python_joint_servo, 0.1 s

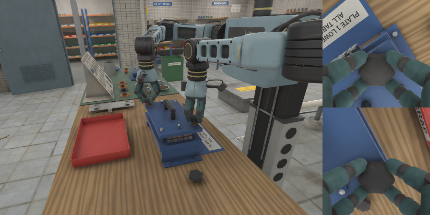R joints 98 34 -102 100 -85 82 -87, 469 -109 995, 0 0 -100, 88 -47 0, 19, tips 19 -18 129, 19 18 130, -19 17 130, -19 -17 130. L joints 95 44 -98 128 -89 84 139, 350 107 996, -1 -1 -100, 57 82 -1, 19, tips 20 17 129, 19 -17 130, -19 -17 130, -19 18 130. Torso joints 741. Base. Camera 603 631 1291, -23 -88 -41, -96 26 -3
right.servo_j([1.716, 0.600, -1.780, 1.747, -1.476, 1.427, -1.527])
right.gripper.move(0.019)
right.move_thumb(0.019, -0.018, 0.129)
right.move_index(0.019, 0.018, 0.130)
right.move_middle(-0.019, 0.017, 0.130)
right.move_ring(-0.019, -0.017, 0.130)
left.servo_j([1.664, 0.773, -1.704, 2.239, -1.558, 1.470, 2.422])
left.gripper.move(0.019)
left.move_thumb(0.020, 0.017, 0.129)
left.move_index(0.019, -0.017, 0.130)
left.move_middle(-0.019, -0.017, 0.130)
left.move_ring(-0.019, 0.018, 0.130)
torso.move(0.741)
base.move(0.000, 0.000, 0.000)

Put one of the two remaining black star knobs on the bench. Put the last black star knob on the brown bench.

right.servo_j([1.702, 0.601, -1.754, 1.747, -1.486, 1.448, -2.134])
right.gripper.move(0.004)
right.move_thumb(0.018, 0.003, 0.120)
right.move_index(0.019, -0.016, 0.110)
right.move_middle(-0.019, -0.016, 0.111)
right.move_ring(-0.019, 0.016, 0.110)
left.servo_j([1.668, 0.771, -1.699, 2.239, -1.552, 1.481, 2.917])
left.gripper.move(0.004)
left.move_thumb(0.019, -0.002, 0.120)
left.move_index(0.019, 0.016, 0.110)
left.move_middle(-0.019, 0.016, 0.111)
left.move_ring(-0.019, -0.016, 0.110)
torso.move(0.742)
